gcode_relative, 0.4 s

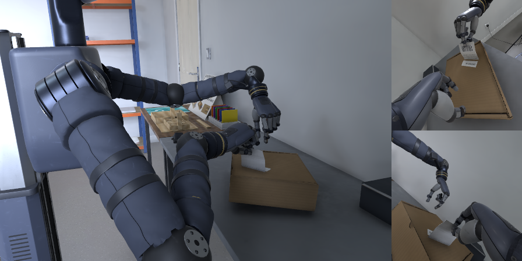R 486 -67 163, 66 29 -69, 63 27 72, 0, tips 16 42 123, 17 53 124, 7 45 63, -10 43 56, -22 42 51. L 602 85 147, -1 0 -100, 2 100 0, 25, tips 15 -19 124, 15 -75 125, 6 -43 74, -10 -40 66, -21 -39 60. Base. Camera 136 -804 433, 25 94 -25, 96 -27 -4

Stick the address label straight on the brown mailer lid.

T1 G91 G1 X-5.8 Y-11.1 Z-4.5 A-2.1 B2.3 C9.1 S0.0
T2 G91 G1 X0.0 Y0.0 Z0.0 A0.0 B0.0 C0.0 S25.2
